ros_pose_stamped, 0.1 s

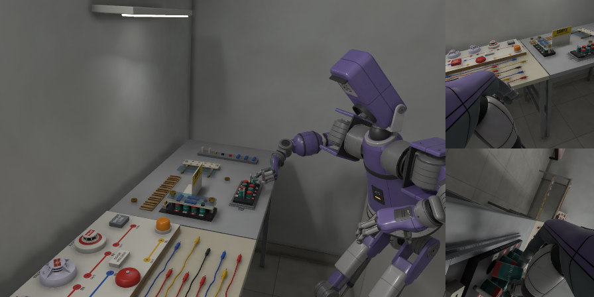R 296 -435 887, 90 -19 -38, 12 97 -20, 9, tips 15 30 124, 15 62 125, 7 45 62, -10 44 56. L 361 297 1062, -27 -32 -91, -76 65 0, 96, tips 15 12 123, 21 -106 124, 4 -106 125, -13 -107 122. Base. Camera 1111 842 1582, -42 -84 -35, -90 43 5
right_pose: {position: {x: 0.2961, y: -0.4354, z: 0.8866}, orientation: {x: -0.003, y: 0.831, z: -0.118, w: 0.544}}
right_gripper: {position: 0.0087}
right_thumb: {thumb_x: 0.0151, thumb_y: 0.0300, thumb_z: 0.1243}
right_index: {index_x: 0.0152, index_y: 0.0624, index_z: 0.1255}
right_middle: {middle_x: 0.0070, middle_y: 0.0450, middle_z: 0.0622}
right_ring: {ring_x: -0.0098, ring_y: 0.0435, ring_z: 0.0556}
left_pose: {position: {x: 0.3610, y: 0.2972, z: 1.0623}, orientation: {x: 0.411, y: -0.886, z: 0.092, w: 0.196}}
left_gripper: {position: 0.0960}
left_thumb: {thumb_x: 0.0150, thumb_y: 0.0120, thumb_z: 0.1231}
left_index: {index_x: 0.0211, index_y: -0.1057, index_z: 0.1242}
left_middle: {middle_x: 0.0040, middle_y: -0.1062, middle_z: 0.1253}
left_ring: {ring_x: -0.0125, ring_y: -0.1069, ring_z: 0.1215}
base: {forward: 0.0000, left: 0.0000, turn_left: 0.000}

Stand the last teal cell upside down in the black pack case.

right_pose: {position: {x: 0.2972, y: -0.4363, z: 0.8848}, orientation: {x: -0.006, y: 0.826, z: -0.116, w: 0.551}}
right_gripper: {position: 0.0000}
right_thumb: {thumb_x: 0.0153, thumb_y: 0.0395, thumb_z: 0.1219}
right_index: {index_x: 0.0163, index_y: 0.0538, index_z: 0.1233}
right_middle: {middle_x: 0.0070, middle_y: 0.0451, middle_z: 0.0622}
right_ring: {ring_x: -0.0098, ring_y: 0.0435, ring_z: 0.0555}
left_pose: {position: {x: 0.3609, y: 0.2974, z: 1.0625}, orientation: {x: 0.411, y: -0.886, z: 0.092, w: 0.196}}
base: {forward: 0.0001, left: -0.0001, turn_left: 0.000}
